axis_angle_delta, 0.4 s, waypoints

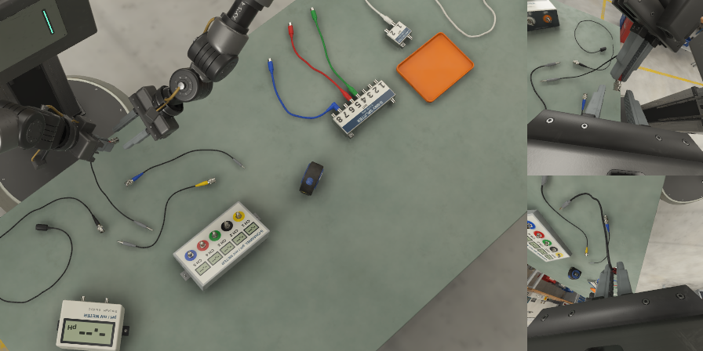R 375 45 164, 15 51 -84, -94 -18 -28, 8. L 380 90 161, -13 -79 -60, -98 3 18, 34. Camera 1001 -91 1748, -22 23 -95, 57 82 6

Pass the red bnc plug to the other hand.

right position: 1.7 0.8 -0.4; rotation: 0.16 0.51 -0.84 11.2; gripper: 0.0
left position: 4.1 5.4 -1.8; rotation: -0.27 -0.17 0.95 6.2
